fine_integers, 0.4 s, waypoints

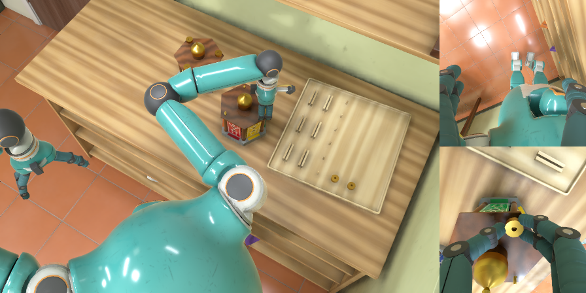R 332 -464 149, 0 0 -100, -88 47 0, 16, tips 0 -17 145, 12 15 147, -12 16 147. L 300 146 376, 0 0 -100, 0 -100 0, 126, tips 0 75 145, 12 -74 147, -12 -74 147. Base. Camera -225 -51 1257, 41 -19 -89, -47 -88 -3
33176,-46388,14874,16209,-26910,42,1555,0,-1704,14516,1151,1534,14663,-1152,1589,14665,30046,14579,37584,-31407,-3,-33,12610,0,7515,14544,1151,-7408,14653,-1152,-7408,14653,0,0,0

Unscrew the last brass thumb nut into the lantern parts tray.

33202,-46348,14879,19997,-24241,37,79,0,-509,14060,1152,615,14343,-1151,655,14342,30053,14603,37602,-31405,-3,-34,12610,0,7515,14544,1151,-7409,14653,-1152,-7409,14653,-4,-3,0
